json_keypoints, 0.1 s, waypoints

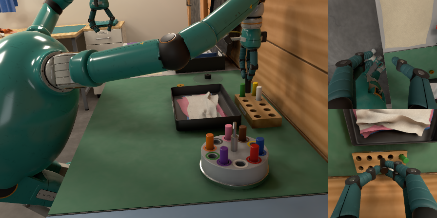R 565 -515 132, 0 1 -100, 54 84 0, 7, tips 0 -12 145, 12 14 146, -12 12 146. L 426 245 233, 1 0 -100, 71 -71 0, 42, tips 0 30 146, 12 -29 147, -12 -29 146. Base. Camera -164 -1115 433, 51 76 -40, 81 -58 -7
{"right": {"points": [565.8, -515.8, 252.1, 557.9, -526.3, 132.1, 572.7, -503.3, 132.2], "thumb": [0.0, -11.7, 144.8], "index": [11.5, 13.6, 146.0], "middle": [-11.5, 12.0, 146.1]}, "left": {"points": [425.1, 244.2, 352.5, 448.0, 222.8, 232.6, 404.2, 266.5, 232.4], "thumb": [0.0, 30.0, 145.5], "index": [11.5, -29.0, 146.7], "middle": [-11.5, -29.0, 146.5]}, "base": [0.0, 0.0, 0.000]}

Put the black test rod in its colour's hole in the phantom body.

{"right": {"points": [535.7, -530.5, 262.1, 529.9, -537.7, 142.1, 540.7, -520.9, 142.2], "thumb": [0.0, -0.5, 139.9], "index": [11.5, 4.9, 142.6], "middle": [-11.5, 2.8, 142.7]}, "left": {"points": [425.1, 244.1, 352.4, 448.1, 222.7, 232.5, 404.1, 266.5, 232.3], "thumb": [0.0, 30.2, 145.5], "index": [11.5, -28.3, 146.6]}, "base": [0.0, 0.1, 0.000]}
